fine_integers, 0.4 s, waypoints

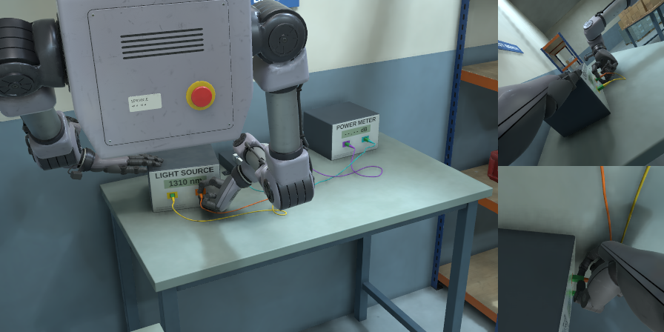R 504 -159 50, 58 82 -4, -23 12 -97, 0, tips 15 37 108, 22 54 109, 5 44 63, -12 42 56, -27 39 52. L 571 9 74, 3 -42 -90, -2 90 -42, 29, tips 56 -104 74, 30 -143 97, 5 -153 102, -20 -145 98, -44 -122 85. Base. Camera -971 153 789, 87 -28 -40, -32 -95 -3
50383,-15930,4990,-14657,6825,-2751,0,1549,3673,10799,2152,5432,10942,500,4416,6342,-1172,4241,5629,-2743,3877,5203,57145,876,7355,-437,30404,-6779,2925,5594,-10407,7392,3030,-14323,9679,500,-15341,10186,-2010,-14469,9767,-4429,-12212,8517,0,0,0

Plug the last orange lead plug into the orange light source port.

48369,-15597,4869,-14656,6857,-2726,0,1651,4705,10272,2050,4315,10234,500,4453,6274,-1165,4279,5598,-2738,3953,5128,56426,1478,5386,-668,30908,-5328,1448,5533,-10387,7365,2730,-12326,11374,500,-13362,11885,-1909,-13963,10266,-4390,-12243,8494,8,1,1
